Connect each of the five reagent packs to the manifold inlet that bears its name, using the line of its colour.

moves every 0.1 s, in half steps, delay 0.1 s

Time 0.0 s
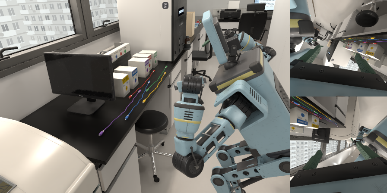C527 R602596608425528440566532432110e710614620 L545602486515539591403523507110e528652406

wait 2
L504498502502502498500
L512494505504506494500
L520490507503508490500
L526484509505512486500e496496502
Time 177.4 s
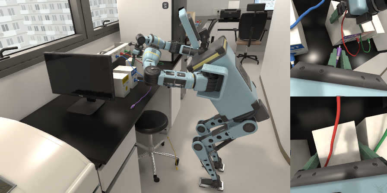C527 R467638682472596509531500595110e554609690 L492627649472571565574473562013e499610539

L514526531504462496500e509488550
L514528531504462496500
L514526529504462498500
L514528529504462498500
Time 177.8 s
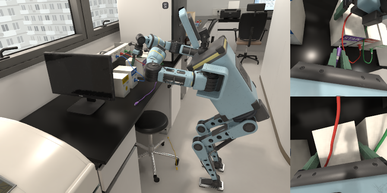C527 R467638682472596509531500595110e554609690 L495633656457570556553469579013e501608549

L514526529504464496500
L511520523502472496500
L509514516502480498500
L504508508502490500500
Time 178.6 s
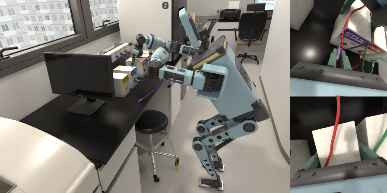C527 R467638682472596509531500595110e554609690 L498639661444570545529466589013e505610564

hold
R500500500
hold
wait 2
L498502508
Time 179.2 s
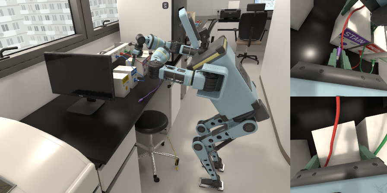C527 R467638682472596509531500595100e554609690 L498639662444570545529466589013e505609564

R500502500 L497506520
R500504500 L496510534e514496531
R500506500 L494512544e516502533
R500508500 L494518538e514510531
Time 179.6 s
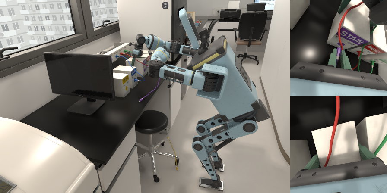C527 R467638682472596509531500595100e554609690 L497640667444570545529466590013e507609567

R500510500 L493526526500502500500
L493528514
L492528506
L494526502
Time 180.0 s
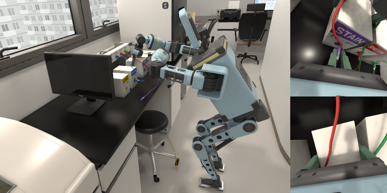C527 R467638682472596509531500595100e554609690 L496645672444570545530466589013e509612572

L496520500
L498510500
hold
hold
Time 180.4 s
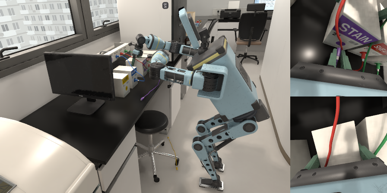C527 R467638682472596509531500595100e554609690 L495648672444570545530466589013e508615572

hold
hold
hold
L498502502
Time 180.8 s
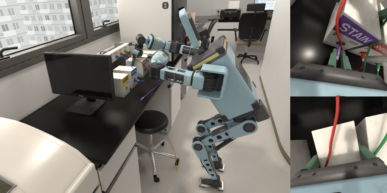C527 R467638682472595510531499595100e554609690 L495648672444570545530466589013e508615572

L494502504
L492500506
L490500506
L488500507500498500500
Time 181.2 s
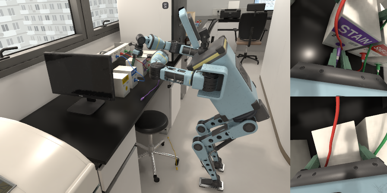C527 R467638682472595510531499595100e554609690 L494648673444570545530466589013e509615572

L488500505
L486500505
L484500505500500502500
L478498507502500504500
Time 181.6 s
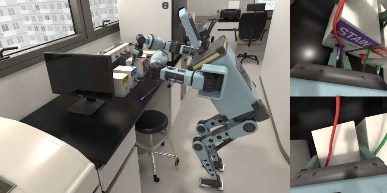C527 R467638682472595510531499595100e554609690 L493648673445571545529466590013e509615573

L476498507502500506500
L474498507
L470496508502498506500
L468496508
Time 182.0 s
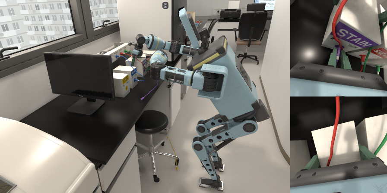C527 R467638682472595510531499595100e554609690 L492648674445570545530466589013e509615573

L464496508504498508500
L466494508505498510500e500494498
L464494508
L460494508505496510500
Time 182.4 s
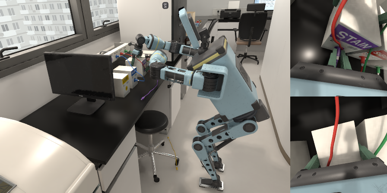C527 R466638683472595510531499595100e554609690 L491648674445570545530466589013e509615574

L456492508
L452492510505496512500
R498502502500500500500 L500502502500500500500
hold
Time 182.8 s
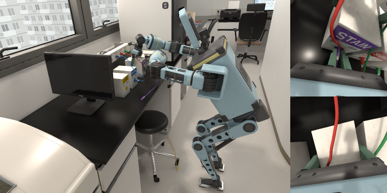C527 R466638683471595511531499595100e554609690 L490648675444570545531467589013e510615574

L502502500
hold
hold
hold
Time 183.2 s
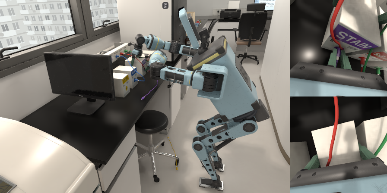C527 R466638683472595510531499595100e554609689 L490648675444570545531466589013e509615574

hold
hold
R500502500500500500510 L500500500500500498517
hold
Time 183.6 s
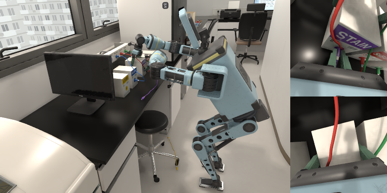C527 R466638683472595510531499595100e554609689 L490648675444570545531466589013e509615574

hold
hold
hold
L500500500
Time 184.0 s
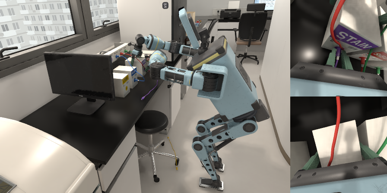C527 R466639683472595511531498595109e554609689 L490648675445570545530466589026e509615574

hold
hold
R500488506 L506492498
R502472506 L516480491
R502446504 L527462481e495474486
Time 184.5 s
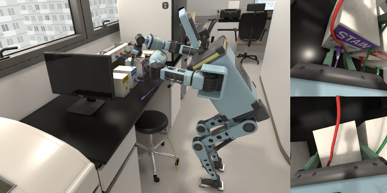C527 R465637683472595510531499595109e554609688 L491647674445570545530466589030e509615574

R508428506500498502500 L537450472e495464482
R528426509500492504500 L534440464e495458478
R551438515500484506500 L522438459498500500500
R571454526500476508500 L485446449
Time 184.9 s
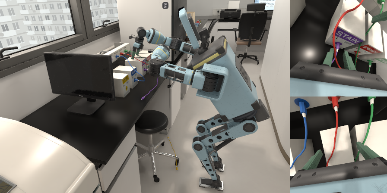C527 R470623684469595509527500596110e555602688 L498636667445570545531466589030e508608570

R588462530503472510500 L449452441496502502500
R594468529503472510500 L431458437
R594468527501470510495e576512580 L429458436496502500500e485482439
R595468525501470510500e582510572 L429460436494502500500
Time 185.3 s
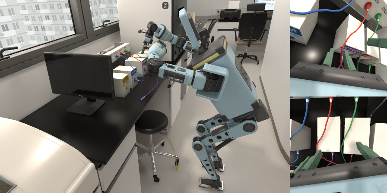C527 R488614691461592503507500600110e569604708 L487625655445570544532469589030e504604558

R597468517501470510482 L429458436496500502500
R598472499499472510500 L429458438496500502500
R597474481497474512470 L429460436496502502500
R594478465497478514500 L429460436496502502500
